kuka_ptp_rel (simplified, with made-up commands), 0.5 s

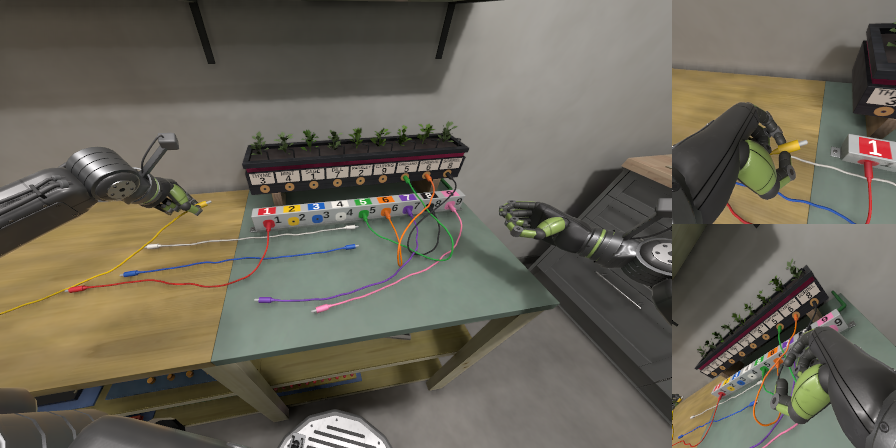R joints 31 59 -20 89 127 -49 20, 532 -261 182, -2 98 -21, 100 1 -1, 9, tips 17 30 106, 18 65 108, 6 43 74, -9 40 66, -21 39 59. L joints 101 89 -93 114 64 -69 93, 470 442 147, 31 -33 -89, -59 -80 9, 1, tips 17 -35 106, 19 -58 107, 7 -45 63, -10 -43 56, -22 -42 51. Torso joints 389. Base. Camera 103 17 504, 72 14 -68, 20 -98 0

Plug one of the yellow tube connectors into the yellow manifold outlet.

R: GRIP(8.8)
L: PTP_REL {A1 2.13, A2 2.64, A3 4.56, A4 12.87, A5 0.99, A6 -9.46, A7 7.54}
L: GRIP(0.0)
L: SET_thumb({thumb_x -0.1, thumb_y 0.7, thumb_z 1.0})
L: SET_index({index_x -0.4, index_y -1.0, index_z 1.1})
